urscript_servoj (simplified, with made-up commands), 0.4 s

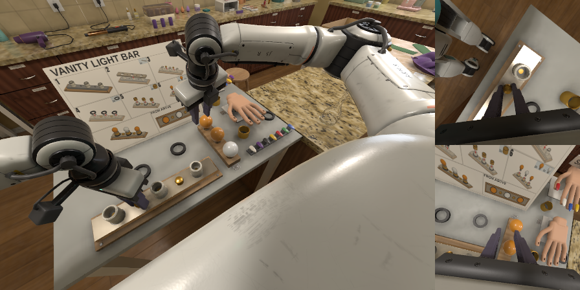R joints 91 47 -85 113 -106 91 55, 498 -204 989, 33 -7 -94, 17 -98 13, 37. L joints 87 27 -93 115 -95 87 -139, 368 68 903, 1 0 -100, 72 69 0, 24. Torso joints 372. Base. Head -32 52. Camera 134 -40 1334, 53 -33 -78, -53 -85 0
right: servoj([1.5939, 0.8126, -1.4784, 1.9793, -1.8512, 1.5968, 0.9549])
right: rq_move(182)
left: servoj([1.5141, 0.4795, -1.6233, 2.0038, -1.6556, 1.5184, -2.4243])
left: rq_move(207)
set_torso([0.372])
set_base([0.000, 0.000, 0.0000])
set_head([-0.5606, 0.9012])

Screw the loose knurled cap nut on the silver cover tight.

left: servoj([1.5129, 0.4786, -1.6214, 1.9960, -1.6454, 1.5172, -2.4589])
left: rq_move(181)
set_base([0.000, 0.000, -0.0002])
